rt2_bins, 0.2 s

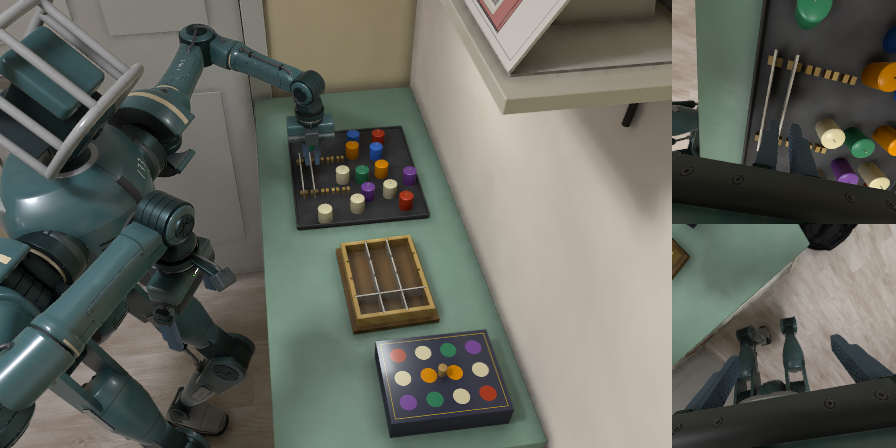R 319 -149 1094, 0 0 -100, 0 -100 0, 110. L 285 481 895, 0 0 -100, 91 41 0, 13. Base. Camera 712 -618 1865, -22 66 -71, 95 30 -1

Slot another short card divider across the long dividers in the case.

0 128 128 128 128 128 128 0 127 129 128 128 127 129 224 128 128 128
